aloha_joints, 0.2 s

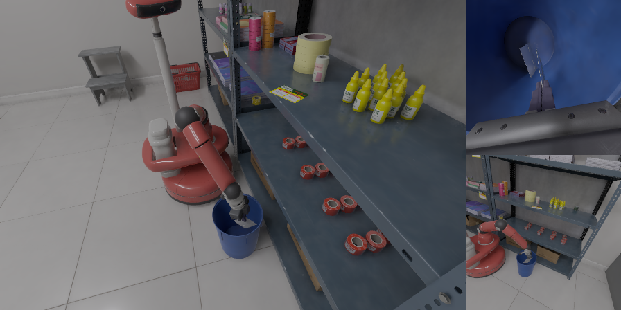R joints 104 55 29 97 -22 29 -29, 169 -536 222, 22 -4 -97, 62 78 11, 0. Torso joints 69. Camera -3 -1126 1172, 17 73 -66, 97 -26 -4
[1.814, 0.965, 0.500, 1.699, -0.384, 0.513, -0.513, 0.00, 0.069]

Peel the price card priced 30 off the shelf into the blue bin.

[1.774, 1.049, 0.450, 1.671, -0.407, 0.440, -0.506, 0.00, 0.069]
